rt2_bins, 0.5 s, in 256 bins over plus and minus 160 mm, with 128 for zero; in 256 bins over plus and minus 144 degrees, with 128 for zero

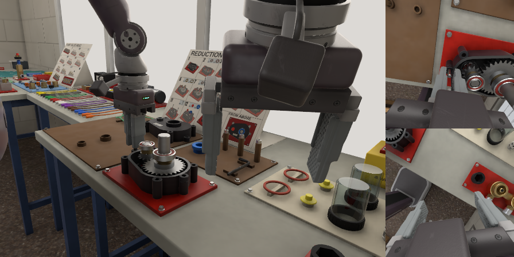R 308 -431 1057, 23 19 -95, 65 -76 0, 94. L 395 -46 949, 0 -1 -100, 1 -100 1, 15. Base. Camera 82 -561 1168, 66 69 -30, 73 -69 3

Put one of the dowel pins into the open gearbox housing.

0 128 128 128 128 128 128 0 128 129 135 128 128 128 210 128 128 128
